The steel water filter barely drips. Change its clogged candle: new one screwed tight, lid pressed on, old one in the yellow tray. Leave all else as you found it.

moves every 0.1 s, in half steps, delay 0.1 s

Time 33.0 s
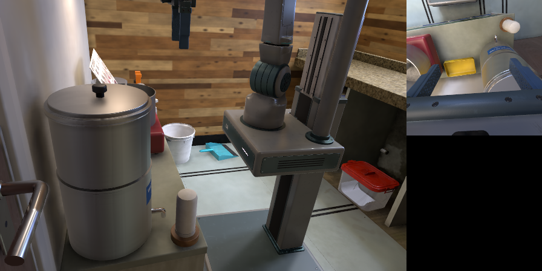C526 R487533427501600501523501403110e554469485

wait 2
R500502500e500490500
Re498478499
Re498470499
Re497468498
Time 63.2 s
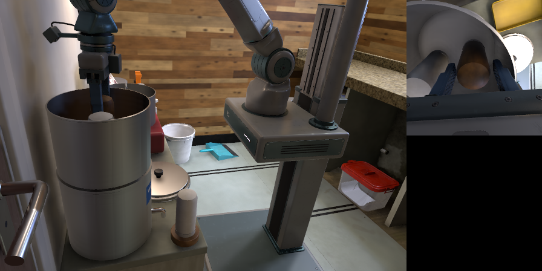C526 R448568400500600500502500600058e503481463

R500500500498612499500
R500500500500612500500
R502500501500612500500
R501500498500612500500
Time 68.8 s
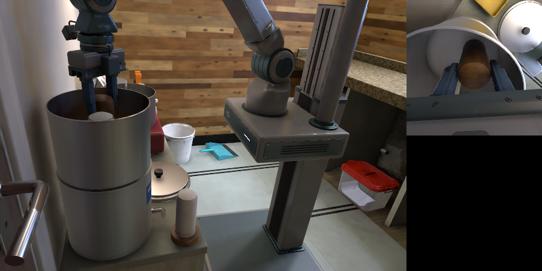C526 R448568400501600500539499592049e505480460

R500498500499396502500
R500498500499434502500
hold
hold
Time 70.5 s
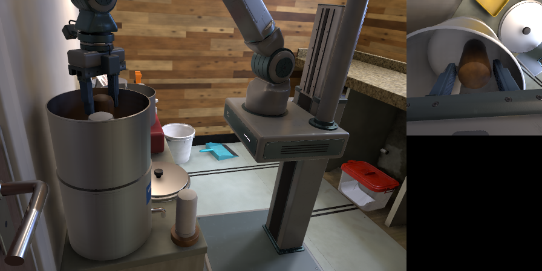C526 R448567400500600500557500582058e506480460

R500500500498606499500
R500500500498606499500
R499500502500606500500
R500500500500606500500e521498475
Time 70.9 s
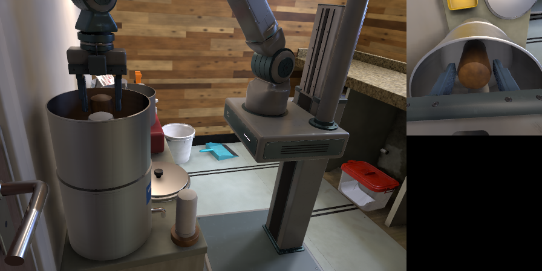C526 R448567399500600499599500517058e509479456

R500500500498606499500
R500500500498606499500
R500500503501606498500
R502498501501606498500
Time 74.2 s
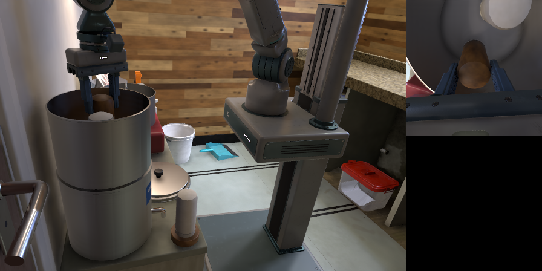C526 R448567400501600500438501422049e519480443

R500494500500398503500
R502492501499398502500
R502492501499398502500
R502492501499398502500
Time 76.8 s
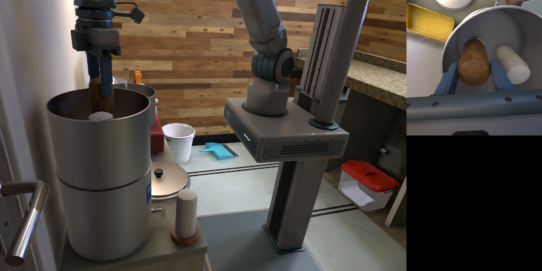C526 R448554400500600500563500422049e516476452

R495416514500534500500
R491418523497534500500
R484428538497536500500
R478444553500536500500
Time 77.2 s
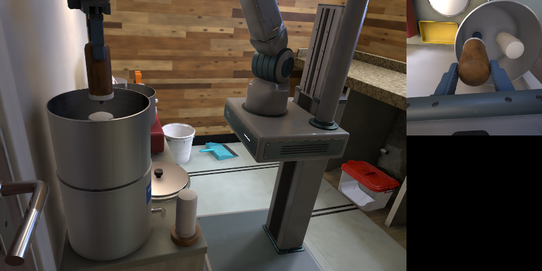C526 R447536402500600500540500408049e519474454

R471468566501536498500
R465490574500536500500
R467512575500534500500
R471528570500534500500
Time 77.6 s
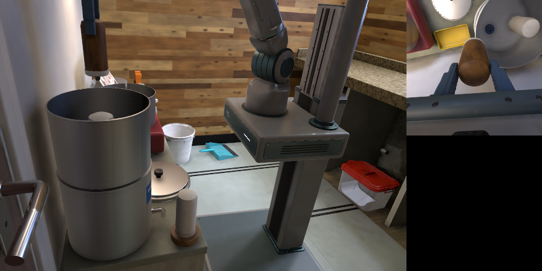C526 R441529416500600500514500401049e518472459

R475546558496536499500
R479560549491536498500
R484568538487536498500
R486574529485536497500e492504507
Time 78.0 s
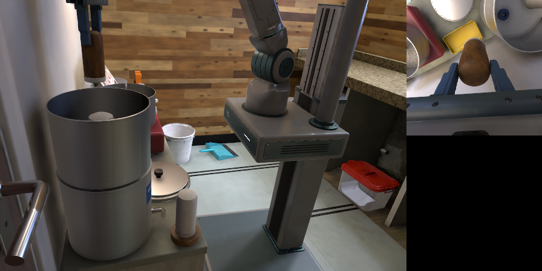C526 R435538429501600496487496401049e517471463

R488576523485536497500
R493578517485534494500
R494580515483534493500
R494580511483534493500
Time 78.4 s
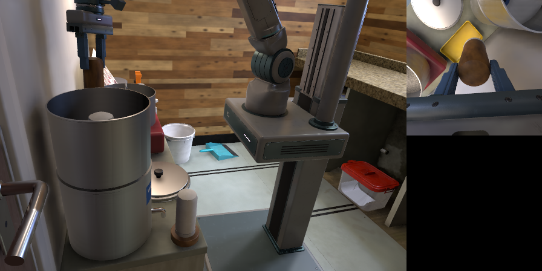C526 R432555434502599485461487409049e514473464

R496580509484534491500
R497580508484534491500
R496580505486534489500
R498580503484534488500
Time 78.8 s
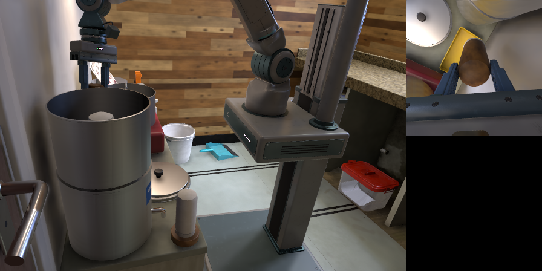C526 R431573436502596472438480424049e508476466

R499580502485534487500
R500580503485534487500
R500580500483532485500
R500580500485532484500
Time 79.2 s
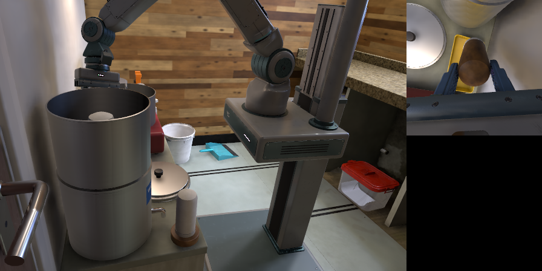C526 R431591436503592461419480445049e499483467

R500570497485530484500
R502554497485528484500
R503530500490518490500
hold
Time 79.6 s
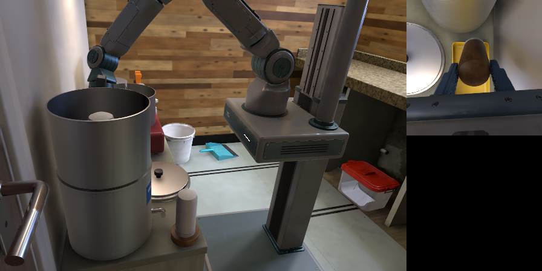C526 R431607435504587450407485467049e490491470

hold
hold
R499498502498500499500
hold
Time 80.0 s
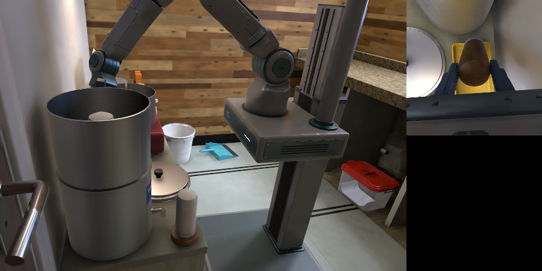C526 R431608435504586449406486470049e489492471

R501508498500500500507
R504528498
R504544498
R502550501e479530495
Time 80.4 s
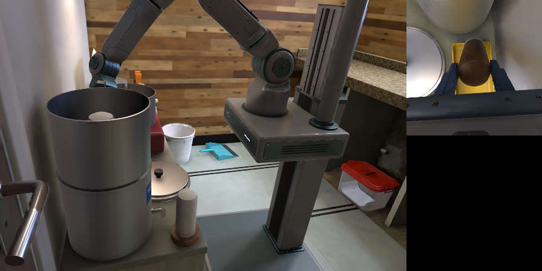C526 R431611435504586449405487470049e487494470

R502544501
R503534500500500500507
R497522508502502501500
R493516520508502503500
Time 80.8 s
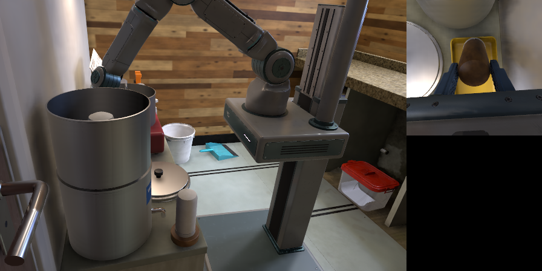C526 R432620435504586449405487470049e483500470

R491516528512502504500
R489518532516502505500
R487524535519502504500
R487528535521502505500
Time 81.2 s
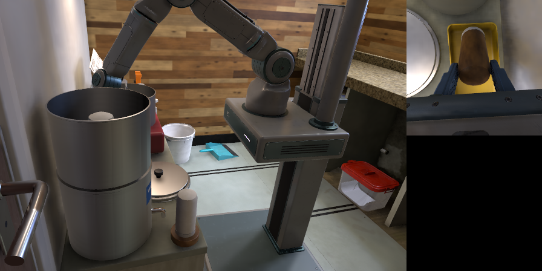C526 R430624440501590455405486471049e483501469

R486532532521502505500
R486536529521502505500
R488538523521502505500
R489538519520502507500
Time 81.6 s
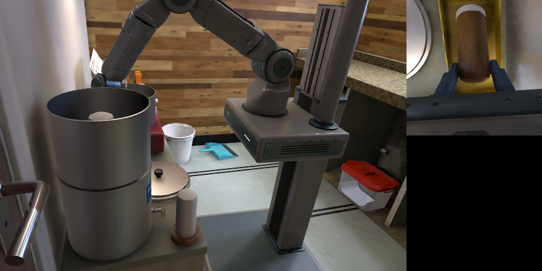C526 R427631448496595469405487470049e482504464

R492534514516502505500
R492528511514502505500
R495518506509502504500
R498508503
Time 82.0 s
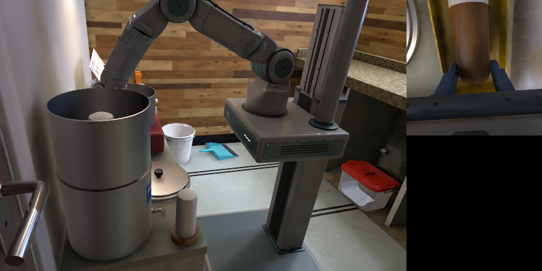C526 R425638451492598481405487470049e481509458

hold
hold
R500500500
hold
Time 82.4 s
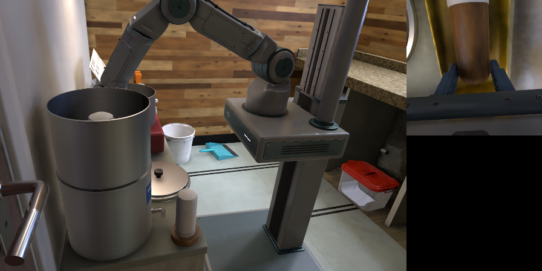C526 R424638451491598482406486470049e482510457

hold
hold
R500498500
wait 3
R500500500500500500517
hold
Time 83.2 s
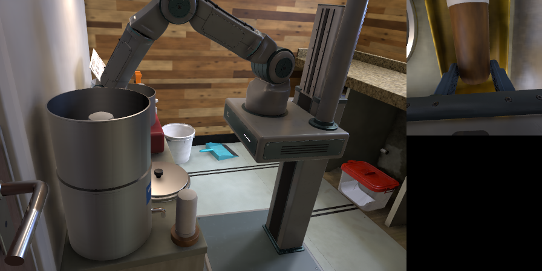C526 R424638451491598483406486470049e482509457

hold
hold
R500496500
R502484501
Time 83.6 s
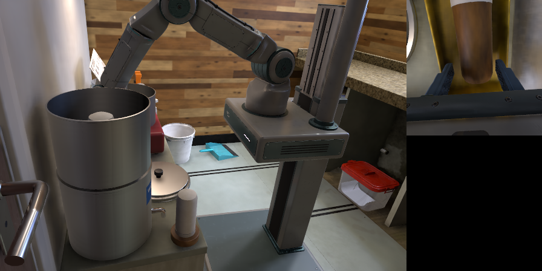C526 R424638451491598483405486470066e482509457

R505468504
R508444503
R509424504
R509404502501496498500
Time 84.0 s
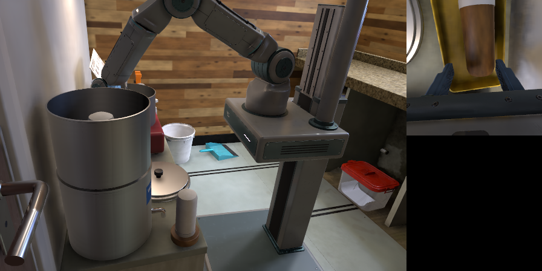C526 R425632452491598483405486470066e485504457

R510396503503490500500
R518394499504484501500
R535402493507478500500
R561424485507474500500
